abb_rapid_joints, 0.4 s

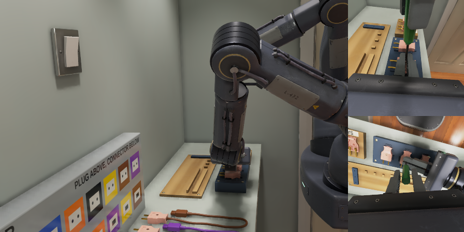R joints -82 57 -80 111 41 65 148, 377 -64 158, 0 0 -100, -32 95 0, 24. L joints 12 55 19 119 77 32 15, 378 -60 67, 1 -92 -40, -100 -1 0, 4. Torso joints 515. Base. Camera 269 1054 417, 25 -95 -18, -97 -25 -5
T_ROB_R: MoveAbsJ [-82.0,57.4,-80.3,110.8,40.6,65.0,148.0], vmax, fine, tool0;
T_ROB_R: g_MoveTo 24.2;
T_ROB_L: MoveAbsJ [12.3,55.0,19.2,118.7,76.6,31.8,15.0], vmax, fine, tool0;
T_ROB_L: g_MoveTo 3.6;
Set_torso [514.6];
Set_base [0.0,0.0,0.0];

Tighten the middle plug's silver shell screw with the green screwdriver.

T_ROB_R: MoveAbsJ [-80.7,51.9,-75.2,110.6,34.3,61.6,128.8], vmax, fine, tool0;
T_ROB_R: g_MoveTo 29.7;
T_ROB_L: MoveAbsJ [12.4,55.1,19.2,118.7,76.6,31.7,14.9], vmax, fine, tool0;
T_ROB_L: g_MoveTo 6.0;
